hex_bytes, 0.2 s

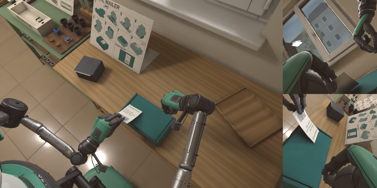R 47 739 344, -4 100 4, -71 -5 70, 0, tips 16 43 123, 24 51 126, 6 49 125, -10 42 61, -22 40 54. L -158 742 320, 56 49 67, -31 87 -37, 0, tips 15 -38 123, 23 -50 125, 6 -48 124, -10 -41 57, -22 -41 51. Base. Camera 870, -8 86 51, 100 9 0

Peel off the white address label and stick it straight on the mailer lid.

800800800800800800FFF80080080080080080080080080080080080080080080080A7407FA800800800FFF8008008008008008008008008007FC7ED7F37FA7F07F2800800800
